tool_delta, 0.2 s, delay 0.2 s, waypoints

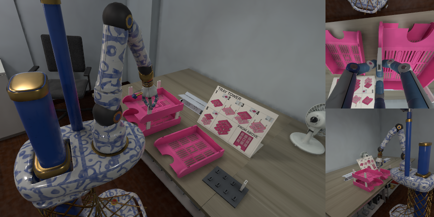R -9 596 899, 18 98 11, -10 -9 99, 7, tips 0 -13 146, 11 6 146, -9 5 145. Base. Camera 822, 5 56 83, 100 -10 0

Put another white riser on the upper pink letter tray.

R501500503499501500493t500503499i498498499m501499500 B500500500
